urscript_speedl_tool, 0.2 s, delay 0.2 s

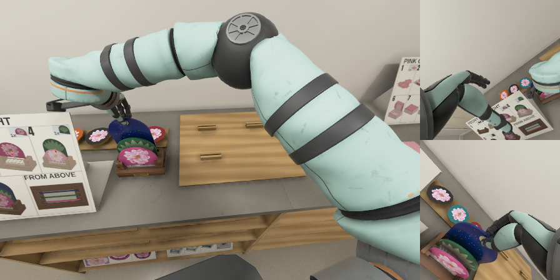R -238 334 378, 5 100 1, -9 0 100, 0, tips 13 33 105, 17 46 105, 4 45 106. L -340 46 233, 0 100 0, 31 0 -95, 81, tips 13 10 103, 18 -89 104, 3 -90 105. Base. Head -18 42. Camera 542, 2 74 68, 100 -3 0

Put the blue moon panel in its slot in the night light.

speedl(in_tool([-0.012, -0.008, 0.020, 0.00, -0.01, -0.11]), a=5) # right
rq_move(255) # right
set_thumb([0.000, 0.000, 0.000]) # right
set_index([0.000, 0.000, 0.000]) # right
set_middle([0.000, 0.000, 0.000]) # right
speedl(in_tool([0.000, 0.000, 0.000, 0.00, 0.00, 0.00]), a=5) # left
rq_move(0) # left
set_thumb([0.000, 0.000, 0.000]) # left
set_index([0.000, 0.000, 0.000]) # left
set_middle([0.000, 0.000, 0.000]) # left
set_base([0.000, 0.000, 0.00])
set_head([0.00, 0.00])
